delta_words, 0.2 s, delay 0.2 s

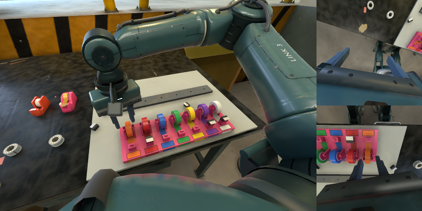R -103 293 230, 0 100 -1, -86 0 -52, 37. L -409 106 35, 0 100 0, 93 0 37, 110. Base. Head -22 45. Camera 418, 0 70 71, 100 0 0

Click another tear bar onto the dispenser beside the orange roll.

R left 108 down 31 away 38 ccw 29 tipleft 1 L right 0 B500500500
